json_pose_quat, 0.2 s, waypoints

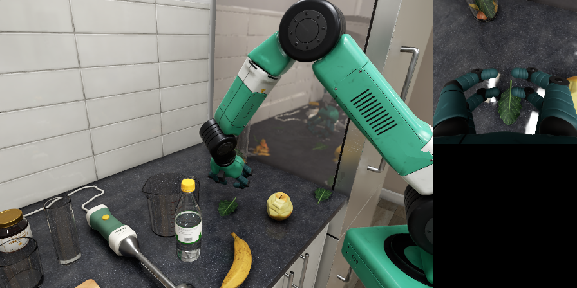R 356 -404 69, -28 -55 -79, -88 47 -2, 20, tips 18 -18 131, 18 18 130, -18 18 130, -18 -18 130. Camera 509 338 507, -12 -91 -39, -99 12 3
{"arm": {"position": [0.356, -0.404, 0.069], "rotation": [0.275, 0.484, -0.812, 0.173], "gripper": 0.020, "thumb": [0.018, -0.018, 0.131], "index": [0.018, 0.018, 0.130], "middle": [-0.018, 0.018, 0.130], "ring": [-0.018, -0.018, 0.130]}}

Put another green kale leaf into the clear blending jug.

{"arm": {"position": [0.356, -0.386, 0.049], "rotation": [0.268, 0.484, -0.817, 0.161], "middle": [-0.018, 0.017, 0.130]}}
